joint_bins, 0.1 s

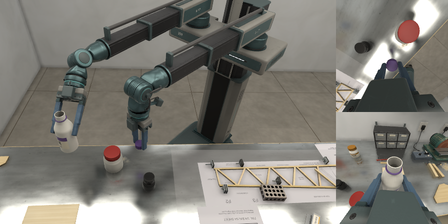R joints -5 198 202 36 -44 -46, 1010 14 211, 67 47 -57, 58 -82 1, 54. L joints -1 183 188 0 -90 0, 823 153 108, 0 0 -100, -3 -100 0, 33. Torso joints 853. Camera 1209 564 772, -59 -45 -67, -65 75 6

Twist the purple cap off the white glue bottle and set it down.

128 128 128 128 128 128 142 128 128 128 128 128 128 97 119
